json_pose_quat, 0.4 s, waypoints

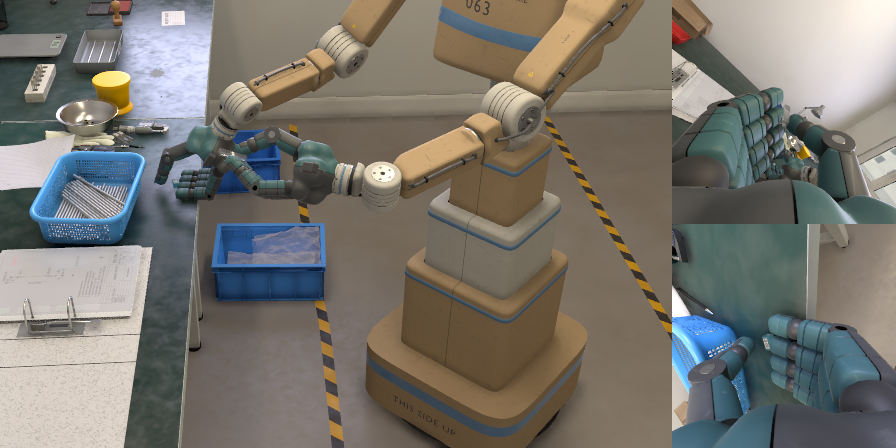R 594 -512 764, 34 -42 -84, -54 65 -54, 24, tips 0 -58 183, 43 -8 167, 14 -8 167, -14 -8 167, -43 -8 167. L 737 -153 1040, 45 -89 8, -56 -22 80, 2, tips 0 16 180, 43 -11 183, 14 -11 183, -14 -11 183, -43 -11 183. Camera 1769 927 1905, -64 -53 -56, -65 76 2
{"right": {"position": [0.594, -0.512, 0.764], "rotation": [0.091, -0.325, 0.904, -0.264], "gripper": 0.024, "thumb": [0.000, -0.058, 0.183], "index": [0.043, -0.008, 0.167], "middle": [0.014, -0.008, 0.167], "ring": [-0.014, -0.008, 0.167], "little": [-0.043, -0.008, 0.167]}, "left": {"position": [0.737, -0.153, 1.040], "rotation": [0.623, 0.677, -0.058, 0.389], "gripper": 0.002, "thumb": [0.000, 0.016, 0.180], "index": [0.043, -0.011, 0.183], "middle": [0.014, -0.011, 0.183], "ring": [-0.014, -0.011, 0.183], "little": [-0.043, -0.011, 0.183]}}

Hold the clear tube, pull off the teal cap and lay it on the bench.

{"right": {"position": [0.591, -0.511, 0.765], "rotation": [0.088, -0.324, 0.904, -0.263], "gripper": 0.032, "thumb": [0.000, -0.063, 0.182], "index": [0.043, -0.007, 0.169], "middle": [0.014, -0.006, 0.168], "ring": [-0.014, -0.007, 0.169], "little": [-0.043, -0.006, 0.168]}, "left": {"position": [0.737, -0.154, 1.039], "gripper": 0.000, "thumb": [0.000, 0.005, 0.176], "index": [0.043, -0.006, 0.181], "middle": [0.014, -0.004, 0.180], "ring": [-0.014, -0.006, 0.181], "little": [-0.043, -0.006, 0.181]}}
